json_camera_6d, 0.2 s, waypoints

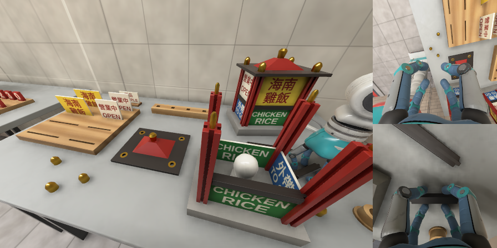R 329 124 337, 0 81 58, 90 25 -35, 41, tips 0 -27 123, 27 0 123, 0 27 123, -27 0 123. L -338 -120 154, 0 82 57, -33 -53 78, 36, tips 0 25 123, 25 0 123, 0 -25 123, -25 0 123. Base. Head 15 35. Camera 308, 0 -82 -57
{"right": {"position": [0.329, 0.124, 0.337], "rotation": [0.429, -0.523, 0.736, 0.903, 0.250, -0.348], "gripper": 0.041, "thumb": [0.000, -0.027, 0.123], "index": [0.027, 0.000, 0.123], "middle": [0.000, 0.027, 0.123], "ring": [-0.027, 0.000, 0.123]}, "left": {"position": [-0.338, -0.120, 0.154], "rotation": [-0.944, 0.191, -0.270, -0.330, -0.533, 0.779], "gripper": 0.036, "thumb": [0.000, 0.025, 0.123], "index": [0.025, 0.000, 0.123], "middle": [0.000, -0.025, 0.123], "ring": [-0.025, 0.000, 0.123]}, "base": [0.000, 0.000, 0.000], "head": [0.261, 0.612]}

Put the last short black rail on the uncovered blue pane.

{"right": {"position": [0.329, 0.124, 0.337], "rotation": [0.429, -0.523, 0.736, 0.903, 0.250, -0.348], "gripper": 0.032, "thumb": [0.000, -0.021, 0.123], "index": [0.022, 0.000, 0.123], "middle": [0.000, 0.023, 0.123], "ring": [-0.022, 0.000, 0.123]}, "left": {"position": [-0.338, -0.120, 0.154], "rotation": [-0.944, 0.191, -0.270, -0.330, -0.533, 0.779], "gripper": 0.036, "thumb": [0.000, 0.025, 0.123], "index": [0.025, 0.000, 0.123], "middle": [0.000, -0.025, 0.123], "ring": [-0.025, 0.000, 0.123]}, "base": [0.000, 0.000, 0.000], "head": [0.260, 0.612]}
